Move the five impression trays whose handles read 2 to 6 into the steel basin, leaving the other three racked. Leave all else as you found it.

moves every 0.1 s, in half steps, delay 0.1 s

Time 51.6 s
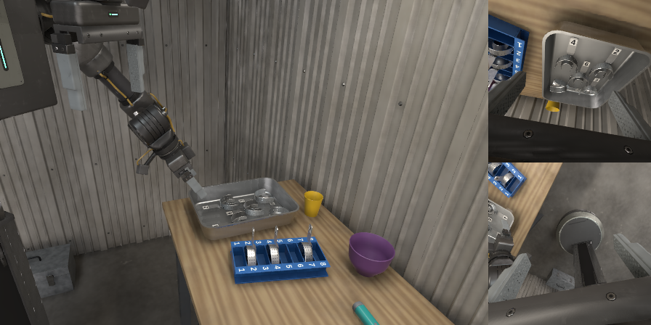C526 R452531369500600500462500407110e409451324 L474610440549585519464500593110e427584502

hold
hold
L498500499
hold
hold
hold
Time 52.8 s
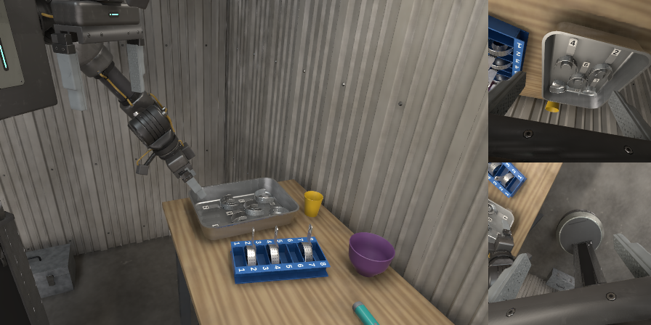C526 R452531369500600500462500407110e409451324 L474610440548585519463500593110e427584502

done
